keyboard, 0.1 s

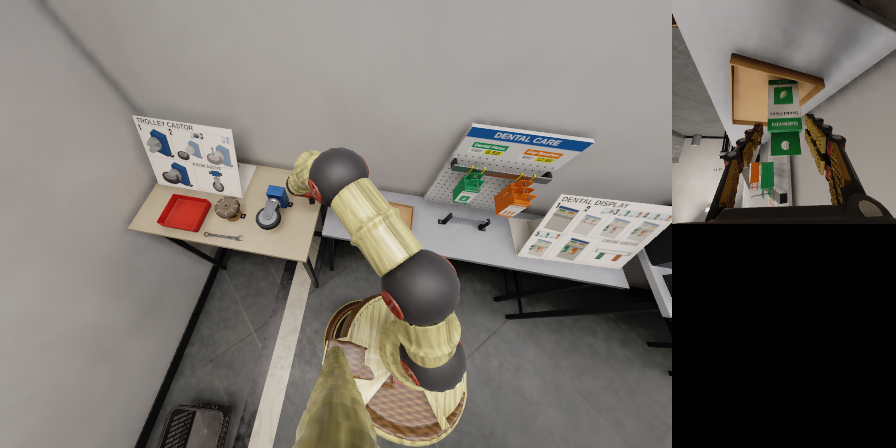R 80 834 510, 77 61 15, -19 -1 98, 68. Base. Camera 944, 0 90 43, 100 0 0

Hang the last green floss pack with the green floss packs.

> d2 f5
